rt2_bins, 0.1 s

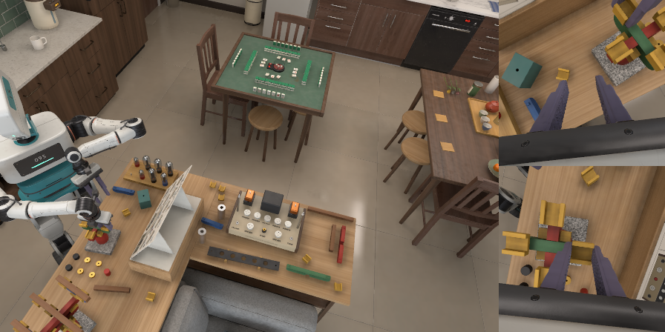R 521 64 170, -13 16 -98, 79 62 0, 33. L 378 132 190, 40 9 -91, 21 -98 0, 46. Base. Camera 1469 -90 1605, -42 49 -76, 69 72 9

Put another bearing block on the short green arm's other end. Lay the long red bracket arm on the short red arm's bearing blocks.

0 128 128 128 128 128 128 163 128 128 128 128 128 128 163 128 128 128
